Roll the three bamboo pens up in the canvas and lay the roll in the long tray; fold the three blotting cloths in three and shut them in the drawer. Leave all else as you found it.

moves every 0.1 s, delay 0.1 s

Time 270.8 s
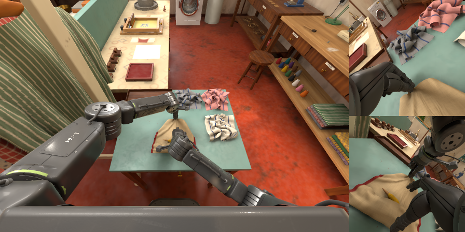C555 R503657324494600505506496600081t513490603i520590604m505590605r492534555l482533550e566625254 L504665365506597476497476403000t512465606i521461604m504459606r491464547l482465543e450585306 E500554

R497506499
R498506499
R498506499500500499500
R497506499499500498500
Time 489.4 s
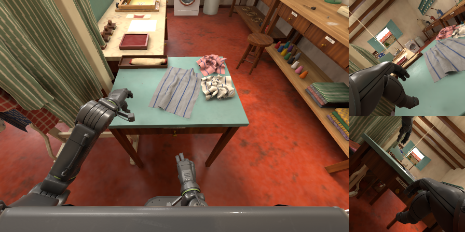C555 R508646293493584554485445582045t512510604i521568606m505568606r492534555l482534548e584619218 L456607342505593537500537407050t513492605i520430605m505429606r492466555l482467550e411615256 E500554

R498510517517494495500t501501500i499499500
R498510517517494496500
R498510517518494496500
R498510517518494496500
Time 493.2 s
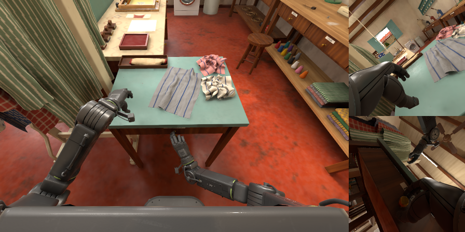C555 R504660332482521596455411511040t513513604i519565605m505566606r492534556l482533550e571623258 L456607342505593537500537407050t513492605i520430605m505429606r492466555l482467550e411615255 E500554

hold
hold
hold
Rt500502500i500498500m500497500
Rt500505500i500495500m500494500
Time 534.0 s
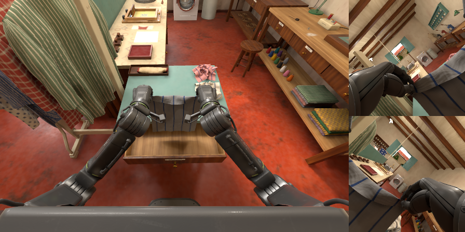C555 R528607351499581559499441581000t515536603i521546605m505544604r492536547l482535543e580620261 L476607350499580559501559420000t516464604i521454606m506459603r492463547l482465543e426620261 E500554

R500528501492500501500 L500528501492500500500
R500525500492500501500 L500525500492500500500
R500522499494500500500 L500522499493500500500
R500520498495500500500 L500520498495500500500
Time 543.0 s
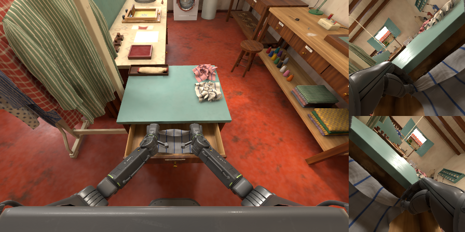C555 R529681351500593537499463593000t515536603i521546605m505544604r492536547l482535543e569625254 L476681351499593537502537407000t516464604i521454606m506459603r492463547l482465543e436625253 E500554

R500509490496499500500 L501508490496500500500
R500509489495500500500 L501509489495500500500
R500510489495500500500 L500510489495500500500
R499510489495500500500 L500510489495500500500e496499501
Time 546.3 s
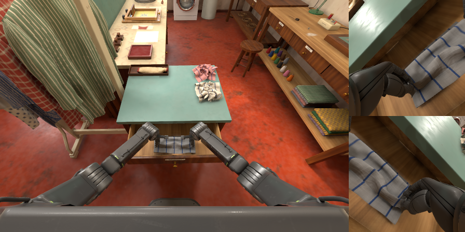C555 R529693337501592461499539592000t515536603i521546605m505544604r492536547l482535543e567618272 L476693336501592461501461408000t516464604i521454606m506459603r492463547l482465543e438619271 E500554

R500501498483500500500 L500502498483500500500
R500502498485500500500 L500502498485500500500
R500502498488500500500 L500501498488500500500
hold
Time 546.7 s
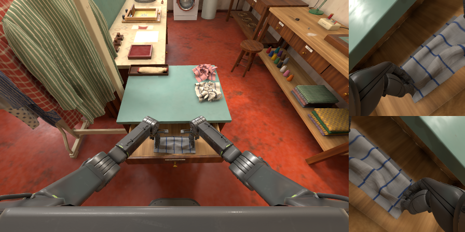C555 R529693336501584445499555584000t515536603i521546605m505544604r492536547l482535543e561614279 L476693335501584445501445416000t516464604i521454606m506459603r492463547l482465543e444615278 E500554

hold
hold
hold
L500500499
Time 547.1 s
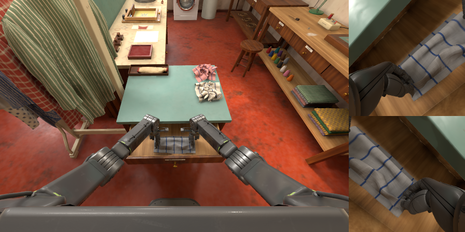C555 R529694335501579439499561579000t515536603i521546605m505544604r492536547l482535543e559613282 L476694334501579439501439421000t516464604i521454606m506459603r492463547l482465543e446614281 E500554

hold
hold
hold
R500499497 L500498498e498497503
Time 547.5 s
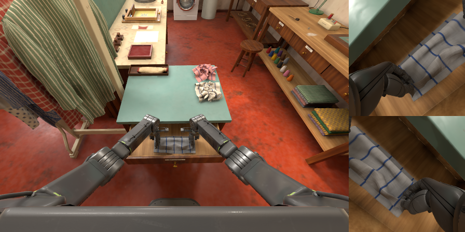C555 R529694335501579439499561579000t515536603i521546605m505544604r492536547l482535543e559613282 L476694335501579439501439421000t516464604i521454606m506459603r492463547l482465543e446613281 E500554

R500498496t500511495i497493497m500496497r500500501l500500501 L500498496t499487494i497509496m499503498r500501501l500500501e495497503
R500498495t499499500i498500500m500503500r500498505l500499502 L500497495t497500499i498501499m499495501r500502505l501502504e493498502
R500497495t498494501i499502500m500505501l501498506e505499501 L500497495t497504501i499500500m499494502r500503506l501503505e493500501
R500498495t498487501i500508500m500511501r500499507l500498504e507499502 L500497495499501500500t497511501i499494500m500487503r500502506l501502505e495499501
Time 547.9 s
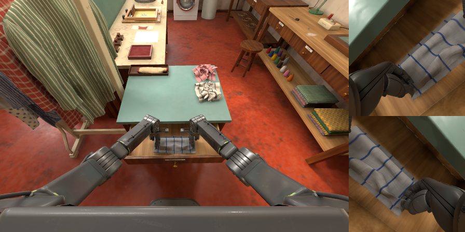C555 R529694334501579439499561579000t514536603i520548605m505546604r492535550l482535544e559613281 L476694334501579439501439421000t516464604i521453606m505458603r492465550l482466545e444613281 E500554

R501497496t498491501i501504500m500506501e507498503 L500498495t496508501i499497499m500492502e495499502
R501497496499500500500t499491501i500507501m500507501l500500501e506498502 L501497496t498510500i499493499m500491500r500500503l500500502e495498502
R500496495t500497500i500503500m500502500r500500501l501500501e506498502 L500497496t500502500i500499500m500499500e493498501
R500497495t500493500i500507500m500507500e506498501 L500496495t501505500i500494501m500495500l500500501e493498501
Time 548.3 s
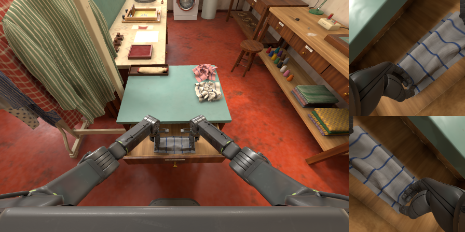C555 R529693333501579438499562579017t512525604i520554606m505554605r492534555l482533548e562613281 L476693332500579438501438421015t512475605i519448605m505446605r492467555l482467549e442613281 E500554

R500497495500500500500t500498500i500501500m500501500l500500501e507498501 L500496495t501502500i500497500m500498500e493498500
R500497495t500494500i500506500m500506500l500500501e507498501 L500496495t500508500i500492500m500493500e494499500
R500496495t500494500i500506500m500506500e507498501 L500497495t500508500i500492500m500492500
hold
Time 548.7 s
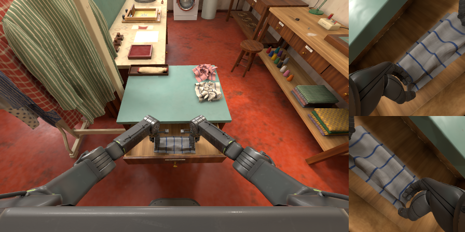C555 R529692332501579438499562579027t512520604i520559606m505559605r492534555l482533549e565613281 L476692331500579438501438421026t513480605i520442605m505441605r492466556l482467550e439613281 E500554

Rm500503500
Lm500499500
Lt500501500
hold
Rt500503500i500497500m500497500 L500498499501500500500t500496500i500503500m500503500
R500496498503500500500t500505500i500494500m500495500 L500495498503500500500t500494500i500506500m500505500
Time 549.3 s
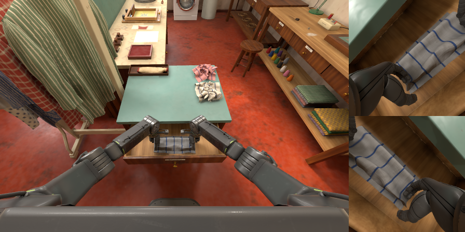C555 R529691331501579438499562579036t512515604i520563605m505564605r492534555l482533550e566612281 L476692331500578438501438422036t513485605i520437606m505436605r492466556l482467550e439613281 E500554

R500492496506500500500m500495500 L500492497506500500500m500505500
R499489494509500500500t500504500i500494500m500495500 L501489495509499500500t500495500i500506500m500505500
R498488493511500500500t500504500i500494500m500495500 L502488493512499500500t500496500i500506500m500505500
R497489493513500501500i500494500m500495500 L503489493513499500500t500496500i500506500m500505500
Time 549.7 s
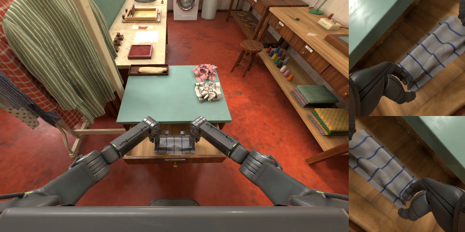C555 R528689330501583444499556583024t512521604i520557606m505558605r492534555l482533550e570613279 L476689330500583444501444417023t513478605i520444606m505442605r492466556l482467550e435614278 E500554

R497492493514500501500t500504500i500494500m500495500 L504492495514500500500t500496500i500506500m500505500
R496497493516500501500t500504500i500494500m500495500 L504497496516500500500t500496500i500506500m500505500
R495503493518500500500t500504500i500494500m500495500 L505502497518500500500t500495500i500506500m500505500
R494507494519500500500t500504500i500494500m500495500 L506507496519500500500t500495500i500506500m500506500
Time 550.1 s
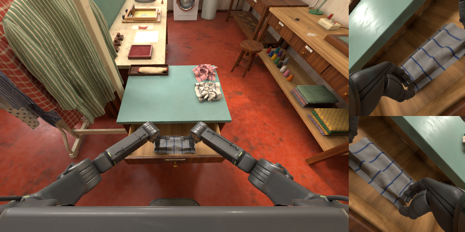C555 R527687329501591459499541591013t512525604i520549606m505551605r492534555l482533550e576616273 L478687329500592460502460408011t513474605i520451606m505449606r492466556l482467550e429616272 E500554

R493509494519500500500t500504500i500494500m500495500 L507509497519500500500t500495500i500506500m500506500
R495510495517500501500t500504500i500495499m500494499 L505510497517500500500t500495500m500506500
R496509496515500501500t500504500m500494500 L504509497515500499500t500495500m500505500
R499509498t500504500 L502508498t500495500
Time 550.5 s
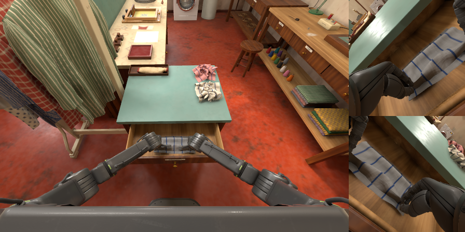C555 R525690329500598478499522598003t513529604i520543606m505546605r492534555l482533550e578618265 L480690329500598478502478402000t513469605i520457606m505455606r492466556l482467550e428619266 E500554

R499508500t500504500 L501507500505500500500t500495499i499503499m500503499
R500507501t500505500 L500507502t500492497i499505498m500504498r500500498l500500498
R500506502t500505500 L500507503m500504498
R500505503t500504499i499498500m500496499 L499506503t500495498r500500497
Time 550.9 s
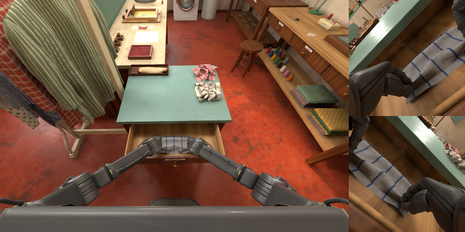C555 R525694329500599486498514599000t513533605i520542605m505542606r492534555l482533550e577620263 L480693330500599486502486401000t513465605i520458605m505458605r492466555l482467549e429620263 E500554

R500505503t501509496i498495498m499493497r500500498l500500498 L500505502t501492497i498506498m499504498l500499498
R500505503t501511496i498493498m499492497l501500498 L500505503t501489496i498507497m499505497r500500498l501499498
R500505503t501511496m499493497r500500497 L500505503r500500498
R500505504l501500498 L499505504r500500498l500499498
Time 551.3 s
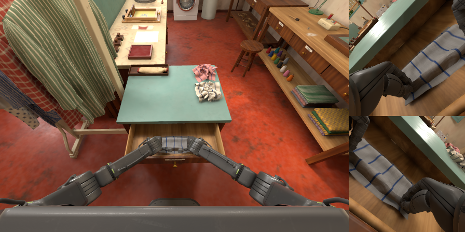C555 R525696330500599486499514599000t513535604i520541605m505540606r492534554l482533548e576620264 L480695331500599486502486401000t512464604i520460605m505459605r492466552l482466546e430620264 E500554

R500504504r500500498 L500504504m500504498r500500498l500500498
R500504505r500500498l500500498 L500503504r500500498l500500498
R500503505r500500498l500500498 L500503504r500500498l500500498
R500503505r500500498 L500503504r500499498
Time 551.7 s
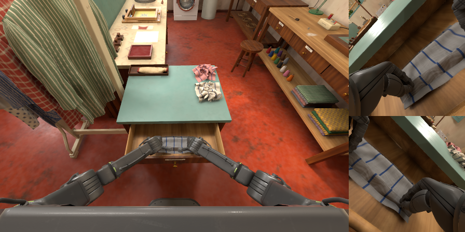C555 R525697332500599485498515599000t513535604i520540605m505539606r492534551l482533546e574620265 L480697332500599486502486401000t512464604i520460605m505459605r492466550l482466544e432620265 E500554

R500502504m499494497r500500498l500500498 L500502504l500499499
Rr500500498l500501498
Rr500501498l500501499 Lr500499499
hold
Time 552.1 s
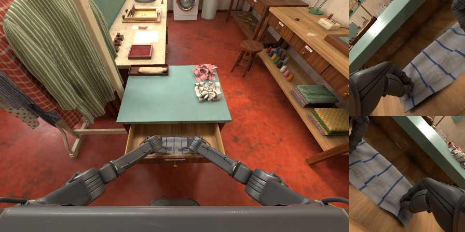C555 R525698333500599485498515599000t513535604i520540605m505539606r492534549l482533544e573620266 L480698334500599486502486401000t512464604i520460605m505459605r492466548l482465543e433620266 E500554

Rl500501499
Rr499501499 Lr499499499
hold
hold
Rr500501499
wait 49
R500499498 L500500498
L500500497
R500500496501500499500 L500500496
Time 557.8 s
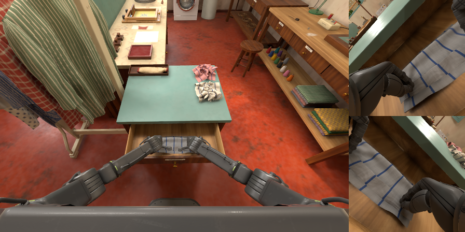C555 R525698333500599486498514599000t513535604i520540605m505539606r491536547l482535542e573620266 L480698334500599486502486401000t512464604i520460605m505459605r491464547l482465543e433620266 E500554

R500500495 L500500495
R500500494 L500500494
R500499495e503499500 L500500494
R500500495 L500500494
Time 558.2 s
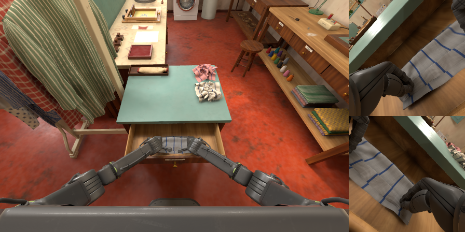C555 R525698332501599486499514599000t513535604i520540605m505539606r491536547l482535542e573620265 L480698332500599486502486401000t512464604i520460605m505459605r491464547l482465543e432620265 E500554

R500500495 L500500494
R501500495 L500500494
R501500494 L500500494
R500500494 L500500494
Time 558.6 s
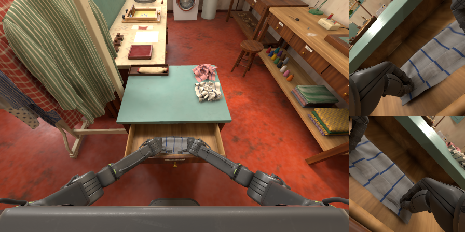C555 R525698330501599486499514599000t513535604i520540605m505539606r491536547l482535542e574620264 L480698330500599486502486401000t512464604i520460605m505459605r491464547l482465543e432621264 E500554

R500500494 L500500494
R500500495 L500500495
R500500496 L500500496
hold
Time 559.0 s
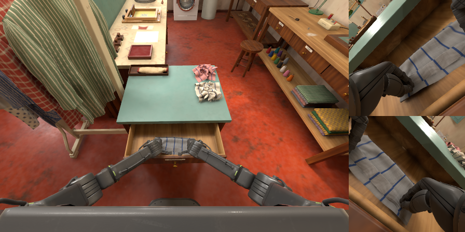C555 R525699329501599486499514599000t513535604i520540605m505539606r491536547l482535542e575620263 L480699329500599486502486401000t512464604i520460605m505459605r491464547l482465543e431621263 E500554

L500499498
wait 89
R500499499
Le497501504
Re504505500 L500499499e495504504
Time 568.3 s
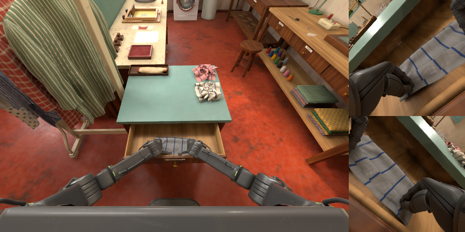C555 R525699328501599486499514599000t513535604i520540605m505539606r491536547l482535542e575620263 L480699328500599486502486401000t512464604i520460605m505459605r491464547l482465543e431621262 E500554

R500499499e506509500 Le493508503
Re507512500 L500498500e493512501
Re509516500 Le492516500
Re509518501 Le491519500
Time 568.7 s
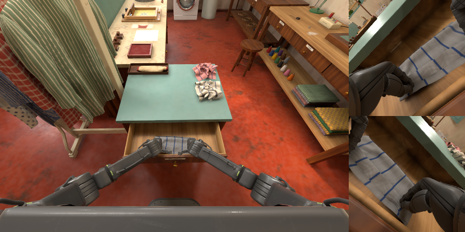C555 R525695328501599486499514599000t513535604i520540605m505539606r491536547l482535542e577619263 L480695328500599486502486401000t512464604i520460605m505459605r491464547l482465543e429619263 E500554

Re510520501 Le491521501
Re510521501 Le491521501
Re509522501 Le491522502
Re509522502 Le491522502
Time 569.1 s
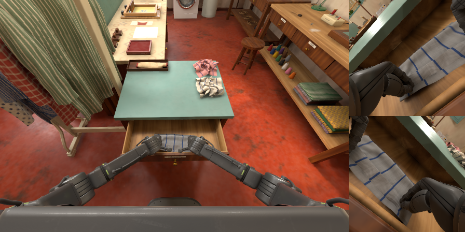C555 R525687328501599486499514599000t513535604i520540605m505539606r491536547l482535542e580618263 L480686328500599487502487401000t513464604i520460605m505459605r491464547l482465543e426618263 E500554

Re508522503 Le492522503
Re507521503 Le493521503
Re506519503 L500500499e494520503
Re505517503 Le496517503
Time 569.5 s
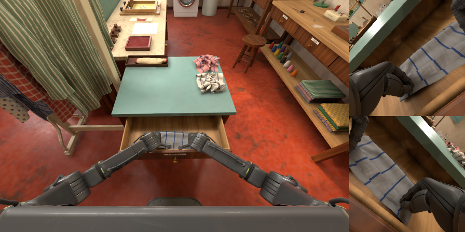C555 R525678328501599486499514599000t513535604i520540605m505539606r491536547l482535542e583616263 L480677328500599487502487401000t513464604i520460605m505459605r491464547l482465543e423617263 E500554

Re504514503 L500500499e497515503
Re502511502 Le498511502
R500500500
L500500499
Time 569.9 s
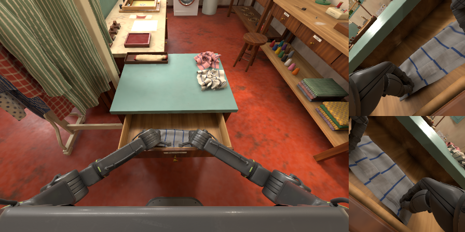C555 R525672328501599486499514599000t513535604i520540605m505539606r491536547l482535542e585616264 L480672328500599486502486401000t513464604i520460605m505459605r491464547l482465543e421616264 E500554

hold
hold
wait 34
R499500499501501500500 L500500502
R499501498502501501500 L500501504501500500500
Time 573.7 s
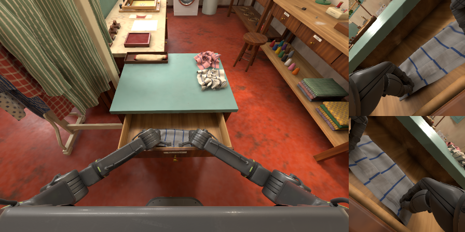C555 R525672328501599486499514599000t513535604i520540605m505539606r491536547l482535542e585616264 L480672328500599486502486401000t513464604i520460605m505459605r491464547l482465543e421617264 E500554

L500501504
L500500502
hold
hold
hold
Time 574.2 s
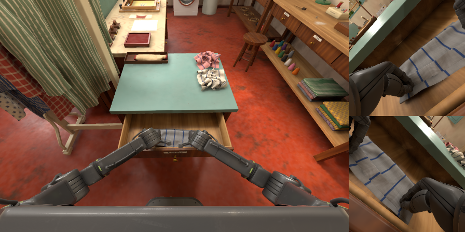C555 R525672328500599488499512599000t513535604i520540605m505539606r491536547l482535542e585617263 L480672330500599487502487401000t513464604i520460605m505459605r491464547l482465543e421617264 E500554

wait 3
L500500499
R500500499
R500501499 L500501499
L500501499
R500501499 L500502499
hold
R500501499 L500501499
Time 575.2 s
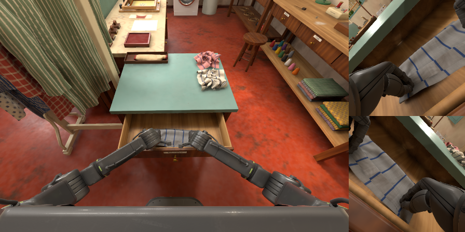C555 R525673328500599488499512599000t513535604i520540605m505539606r491536547l482535542e585617263 L480673330500599487502487401000t513464604i520460605m505459605r491464547l482465543e422617264 E500554

L500501499
R500501499
hold
hold
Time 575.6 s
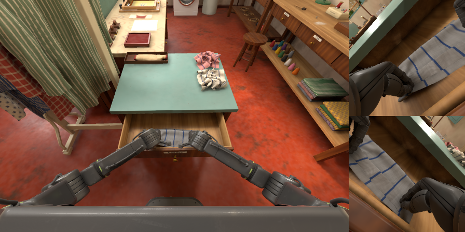C555 R525673328500599488499512599000t513535604i520540605m505539606r491536547l482535542e585617263 L480673330500599487502487401000t513464604i520460605m505459605r491464547l482465543e422617264 E500554

Rt501511496
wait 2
R498500501501500500500 L498499501501501501500
R496500503502500501500 L496499503502501501500
R493500505503499501500 L494499505503500502500
R491500507503499502500 L492500507504500502500
R490500508504499502500 L490500508504500502500
